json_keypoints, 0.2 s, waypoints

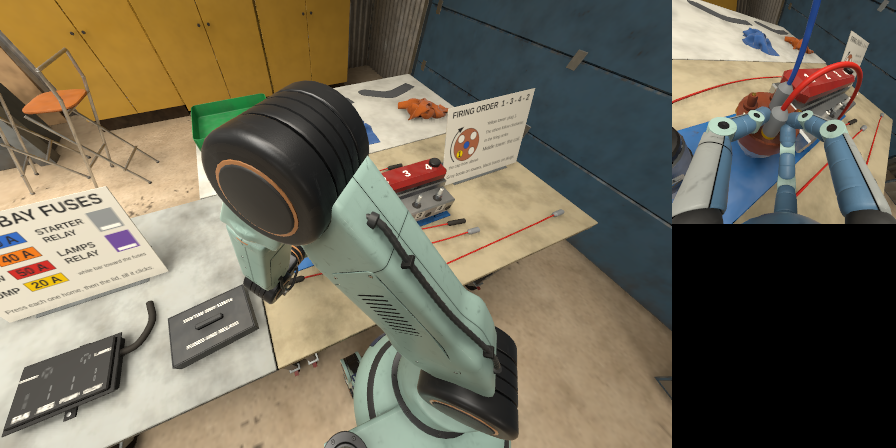R 415 86 171, 66 -70 -29, -74 -67 -9, 12, tips 0 -25 149, 10 5 146, 0 5 140. Base. Head -20 55. Camera 37 186 697, 54 -20 -82, -34 -94 0
{"arm": {"points": [335.9, 169.2, 205.3, 426.7, 96.3, 172.0, 403.0, 75.1, 169.2], "thumb": [0.0, -25.4, 149.2], "index": [10.5, 4.6, 145.6], "middle": [0.2, 5.0, 140.4]}, "base": [0.0, 0.0, 0.000], "head": [-0.348, 0.959]}

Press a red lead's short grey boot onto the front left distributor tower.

{"arm": {"points": [336.2, 169.2, 208.8, 422.2, 92.4, 174.3, 407.4, 79.0, 172.8], "thumb": [0.0, -3.3, 140.1], "index": [-5.0, -3.0, 136.7], "middle": [9.4, -9.9, 130.0]}, "base": [-0.5, -0.2, 0.000]}
